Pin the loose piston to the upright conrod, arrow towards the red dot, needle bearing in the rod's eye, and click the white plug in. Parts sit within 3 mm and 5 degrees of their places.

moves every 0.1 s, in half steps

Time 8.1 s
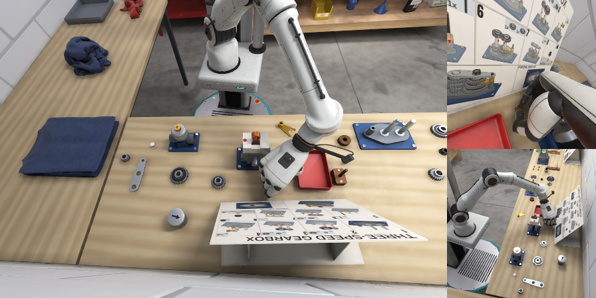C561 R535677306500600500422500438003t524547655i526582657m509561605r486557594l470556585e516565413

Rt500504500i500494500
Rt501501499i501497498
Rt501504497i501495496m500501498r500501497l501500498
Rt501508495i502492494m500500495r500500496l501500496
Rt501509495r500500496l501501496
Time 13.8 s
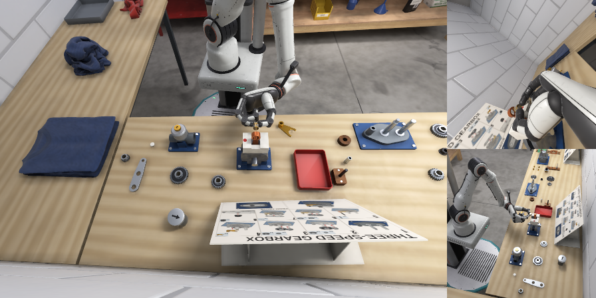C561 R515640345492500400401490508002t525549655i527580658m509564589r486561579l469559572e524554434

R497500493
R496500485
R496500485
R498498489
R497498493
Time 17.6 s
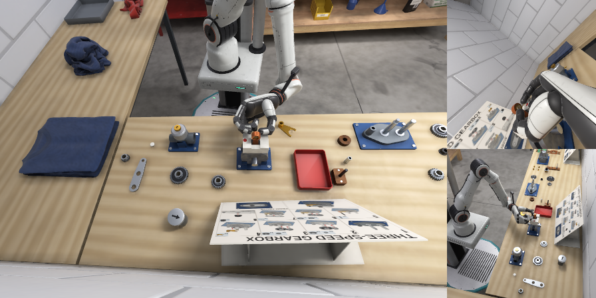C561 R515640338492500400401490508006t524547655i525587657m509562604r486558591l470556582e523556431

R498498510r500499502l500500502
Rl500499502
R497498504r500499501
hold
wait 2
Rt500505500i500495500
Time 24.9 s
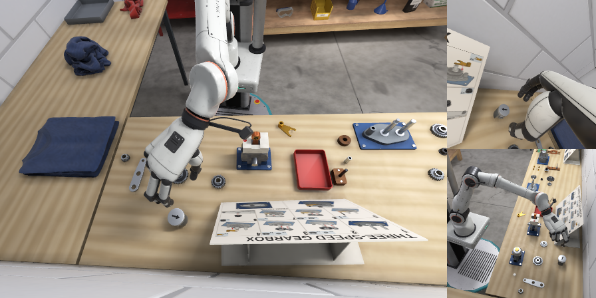C561 R459632292481598489436479426073t521519677i533614678m509614678r486557594l470556585e488548429

R464546446530490517500
R470546450530490517500
R475544457530490515500
R477544464530492515500
R484538473526492514500
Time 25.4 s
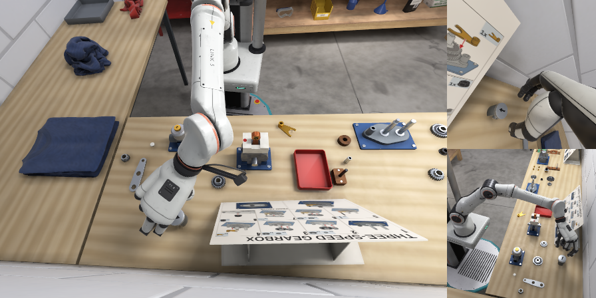C561 R451644281467593516445495417073t521519677i533614678m509614678r486557594l470556585e487566405

R491532482520492511500
R494524489513494508500
R495520495505498505500
R496512499502500502500
R498506500
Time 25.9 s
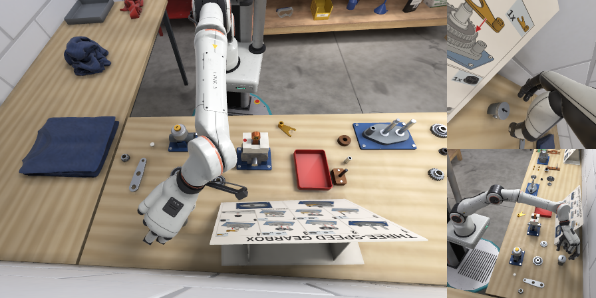C561 R449649279461589524448500415073t521519677i533614678m509614678r486557594l470556585e488575397

hold
hold
hold
R499518504
R499540504
R499556506
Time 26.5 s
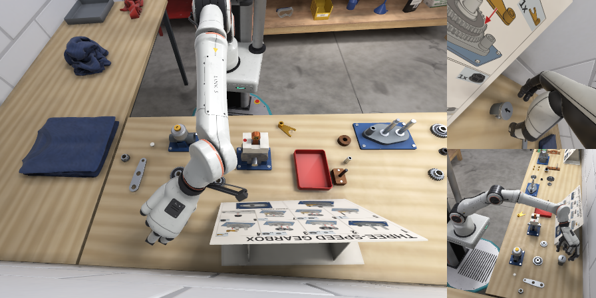C561 R449654279461589524448500415073t521519677i533614678m509614678r486557594l470556585e488576396

R499554504
R501544504
R499530504
R499520504
R500516502
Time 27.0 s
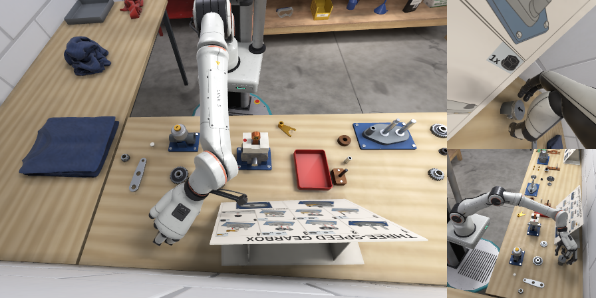C561 R449665279461589524448500415073t521519677i533614678m509614678r486557594l470556585e488578395

R500508502
R500502502
R498498502
hold
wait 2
Rt500505500i500495500m500495500
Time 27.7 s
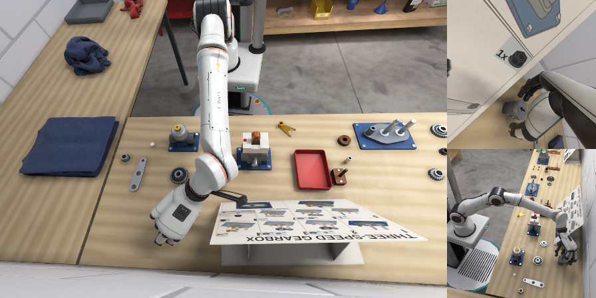C561 R449667279461589524448500415073t521519677i533614678m509614678r486557594l470556585e488579395

hold
Rt500505500i500495500m500495500
Rt500504500i500495500m500495500
Rt500504500i500495500m500495500
Rt500504500i500495500m500495500
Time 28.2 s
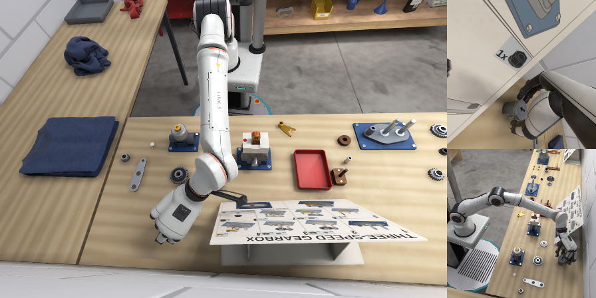C561 R449667279461589524448500415057t522527677i533605678m509605678r486557594l470556585e488579395

Rt500504500i500495500m500495500
Rt500504500i500495500m500495500
Rt500504500i500495500m500495500
Rt499500500i500495500m500501500
Ri501495500m500501500
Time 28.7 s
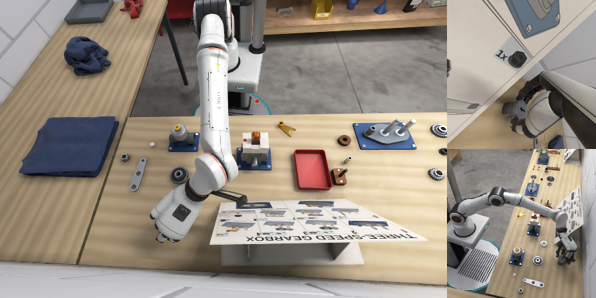C561 R449667279461589524448500415049t521529677i533598678m509601678r486557594l470556585e488579395

Rt500502500i500499500m500499500
Rt501510499i500498499m500494499r500500498l501500499
Rt502517497i499495498m500491498r500500496l501500496
Rt502521496i499491498m500490497r500500496
Rr500500496l501501496
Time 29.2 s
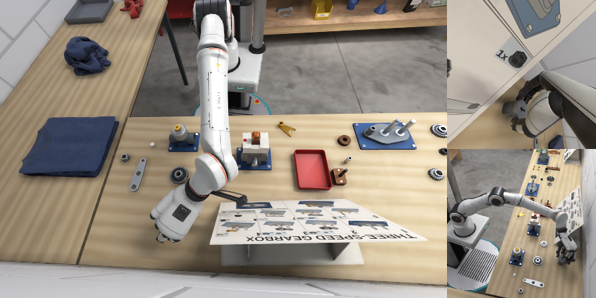C561 R449667279461589524448500415046t522532677i534597678m509600678r486557590l470556581e488579395

R500484502498500500500i499490498m500489497r500500496l501501496
R501460504496500501500r500501496
R505438505492498511500r500501496l500501497
R512434504492498523500r500501496l500501497
R516436503491498533500
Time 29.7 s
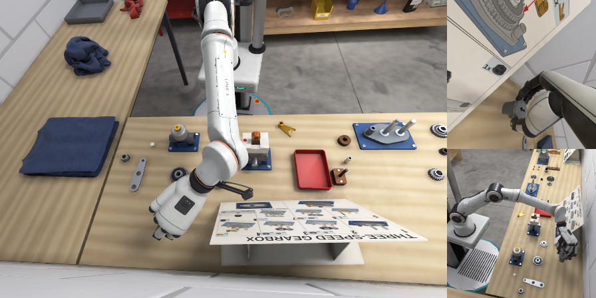C561 R451654279451585518450489414045t522531677i534596678m509600678r486558584l470558576e490574398

R515440505490498535500m499490497r500501496l500501497
R517442507488496535500
R517442507488494537500
R517442507488492535500r499502499l500501499
R517444507487492532500
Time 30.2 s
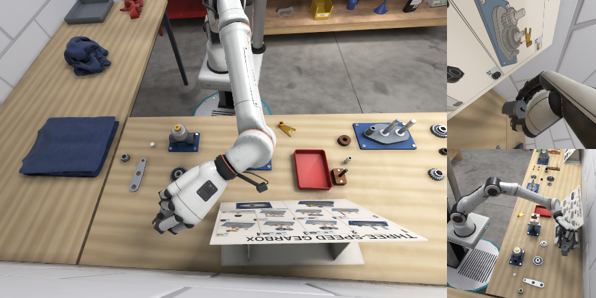C561 R454637280425566505462463415045t522531677i534596678m509600678r486559580l469559573e497569403

R519442509485490532500
R519444509485488532500r500502499
R519444509485488532500
R518444511483486530500
R518446511483484528500
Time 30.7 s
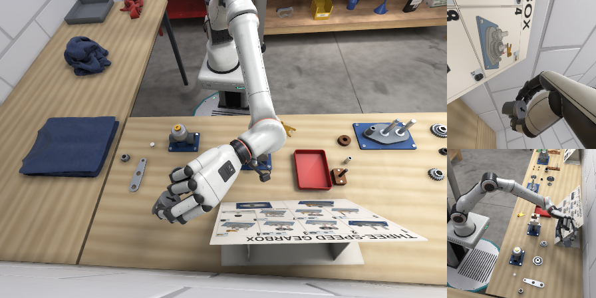C561 R459620281410541485487442420045t522531677i534596678m509599678r486561580l469560573e500563409

R518446513483484528500
R518448513482482525500
R518446513482480523500
R518448515482478521500
R517450517482478521500
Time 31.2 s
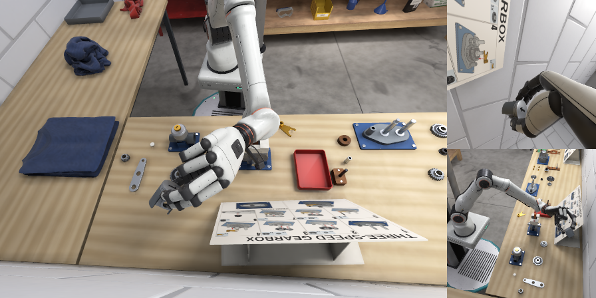C561 R465605283409515462517429431045t522531677i534596678m509599678r486561580l469560573e499557416

R517452519482476521500
R517452519483474519500
R515454519483474517500
R515456519483472516500
R517460521486470514500
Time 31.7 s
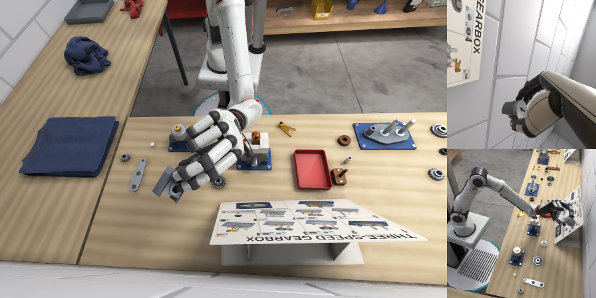C561 R472592286422492438546425452045t522531677i534596678m509599678r486561580l469560573e495552423

R516462525486470514500
R516464525486470514500
R516468525488470512500
R516470527488468510500
R516472529490466511500
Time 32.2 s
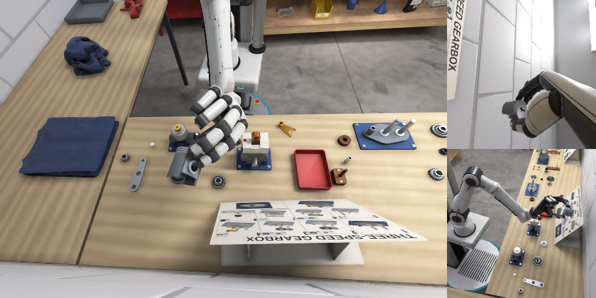C561 R480583292446476419565428478045t522531677i534596678m509599678r486561580l469560573e489548429

R516476529492466511500
R516478529492466511500
R515482531492466511500
R513486531494466511500
R513490531498466512500
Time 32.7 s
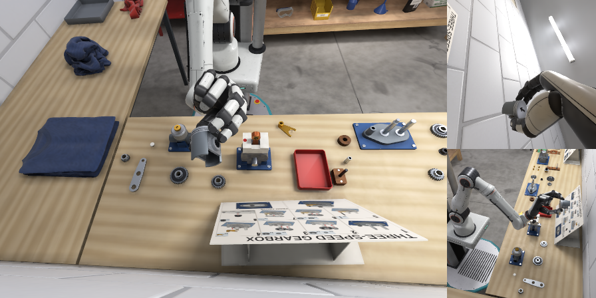C561 R488578300479468408576435506045t522531677i534596678m509599678r486561580l469560573e483546433

R513492532500466512500
R508494526499474508500
hold
R496496499
hold
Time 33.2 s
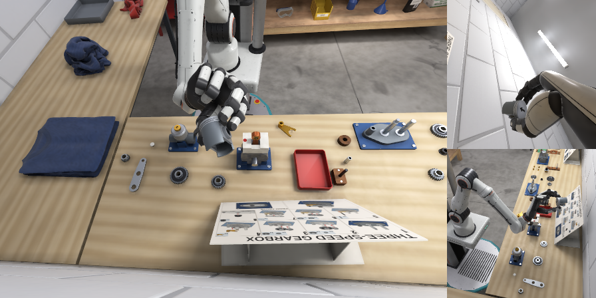C561 R491578303495467406577439517045t522531677i534596678m509599678r486561580l469560573e480546434

hold
hold
R506498515501486506500
R514500529502470512500
R513502534504466515500
R513506532505466517500
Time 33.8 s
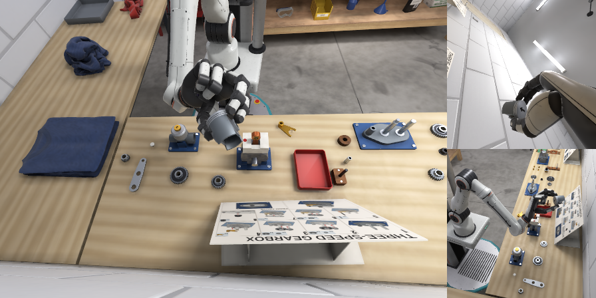C561 R494579308513469406578444529045t522531677i534596678m509599678r486561580l469560573e478546435

R513508531505468517500
R514508529507468517500
R514510529507468519500
R512510526507470521500
R510512524507470521500
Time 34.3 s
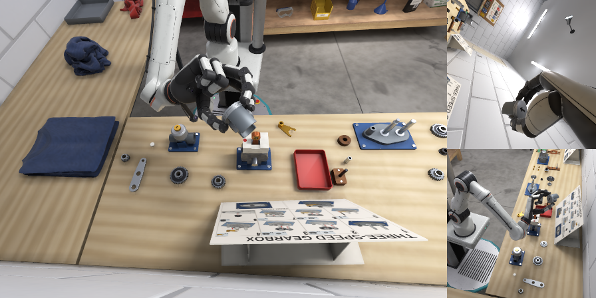C561 R500583316545480413575456549045t522531677i534596678m509599678r486561580l469560573e474547434

R512512524509470522500
R510514524508472524500
R511512522508474526500
R511514520508474526500
R511514520508474526500
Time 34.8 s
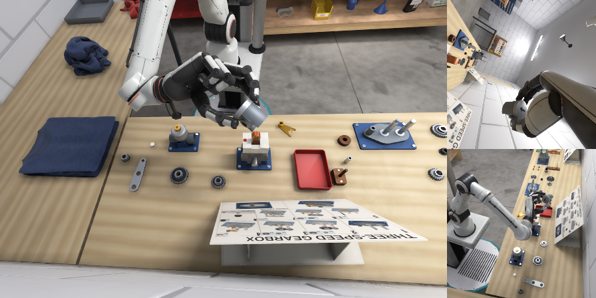C561 R504589323569500428569468565045t522531677i534596678m509599678r486561580l469560573e472549431

R509514518508476526500
R511514518506478527500
R512514516505478529500
R510514516507478530500
R510514514507480530500
